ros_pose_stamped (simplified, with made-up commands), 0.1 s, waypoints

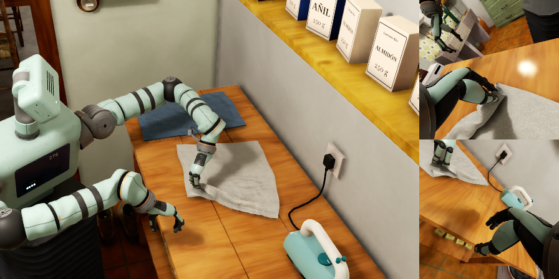R 548 110 955, 0 0 -100, 69 73 0, 46, tips 13 10 105, 18 69 105, 4 68 105. L 448 356 901, -5 7 -100, -33 94 8, 0, tips 12 -32 106, 20 -43 106, 1 -43 107. Camera 1198 -520 1924, -51 63 -59, 76 64 4
right_pose: {position: {x: 0.5477, y: 0.1097, z: 0.9546}, orientation: {x: -0.369, y: -0.929, z: 0.001, w: 0.000}}
right_gripper: {position: 0.0457}
right_thumb: {thumb_x: 0.0126, thumb_y: 0.0102, thumb_z: 0.1048}
right_index: {index_x: 0.0176, index_y: 0.0685, index_z: 0.1055}
right_middle: {middle_x: 0.0036, middle_y: 0.0684, middle_z: 0.1049}
left_pose: {position: {x: 0.4477, y: 0.3562, z: 0.9006}, orientation: {x: 0.167, y: -0.985, z: -0.037, w: 0.017}}
left_gripper: {position: 0.0000}
left_thumb: {thumb_x: 0.0123, thumb_y: -0.0319, thumb_z: 0.1058}
left_index: {index_x: 0.0200, index_y: -0.0431, index_z: 0.1055}
left_middle: {middle_x: 0.0014, middle_y: -0.0432, middle_z: 0.1072}

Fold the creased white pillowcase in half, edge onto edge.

right_pose: {position: {x: 0.5483, y: 0.1103, z: 0.9545}, orientation: {x: -0.364, y: -0.931, z: -0.006, w: -0.001}}
right_gripper: {position: 0.0454}
right_thumb: {thumb_x: 0.0127, thumb_y: 0.0095, thumb_z: 0.1047}
right_index: {index_x: 0.0175, index_y: 0.0681, index_z: 0.1054}
left_pose: {position: {x: 0.4540, y: 0.3405, z: 0.9050}, orientation: {x: 0.155, y: -0.987, z: -0.029, w: 0.013}}
left_gripper: {position: 0.0005}
left_thumb: {thumb_x: 0.0155, thumb_y: -0.0585, thumb_z: 0.0948}
left_index: {index_x: 0.0161, index_y: -0.0292, index_z: 0.0989}
left_middle: {middle_x: 0.0040, middle_y: -0.0332, middle_z: 0.1014}
